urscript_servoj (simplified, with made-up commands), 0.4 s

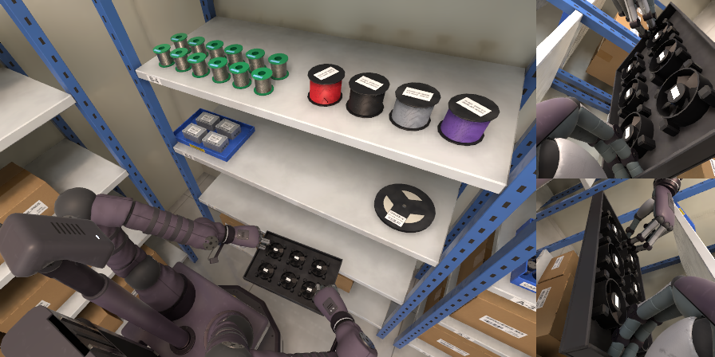R joints 25 -15 -43 142 -142 -66 1, 326 -378 727, 56 7 -82, 22 95 24, 0, tips 14 33 139, 23 45 140, 6 51 140, -9 37 58, -23 36 52. L joints -97 9 -45 143 35 -9 -63, 368 -76 726, 40 -9 -91, -33 91 -23, 0, tips 14 -36 139, 23 -48 140, 6 -53 140, -9 -37 57, -23 -35 52. Torso joints 231. Camera 13 -450 1726, 50 40 -77, 52 -85 -10
right: servoj([0.4425, -0.2628, -0.7439, 2.4743, -2.4762, -1.1461, 0.0218])
right: rq_move(254)
right: set_thumb([0.014, 0.033, 0.139])
right: set_index([0.023, 0.045, 0.140])
right: set_middle([0.006, 0.051, 0.140])
right: set_ring([-0.009, 0.037, 0.058])
right: set_little([-0.023, 0.036, 0.052])
left: servoj([-1.6951, 0.1529, -0.7910, 2.4968, 0.6153, -0.1657, -1.1043])
left: rq_move(255)
left: set_thumb([0.014, -0.036, 0.139])
left: set_index([0.023, -0.048, 0.140])
left: set_middle([0.006, -0.053, 0.140])
left: set_ring([-0.009, -0.037, 0.057])
left: set_little([-0.023, -0.035, 0.052])
set_torso([0.231])

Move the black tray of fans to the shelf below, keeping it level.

right: servoj([0.4383, -0.2627, -0.7474, 2.4763, -2.4724, -1.1421, 0.0222])
right: rq_move(255)
right: set_thumb([0.017, 0.050, 0.134])
right: set_index([0.023, 0.044, 0.139])
right: set_middle([0.006, 0.040, 0.133])
left: servoj([-1.6849, 0.1537, -0.7800, 2.5003, 0.6081, -0.1726, -1.0935])
left: set_thumb([0.018, -0.054, 0.133])
left: set_index([0.022, -0.042, 0.137])
left: set_middle([0.006, -0.042, 0.134])
set_torso([0.189])
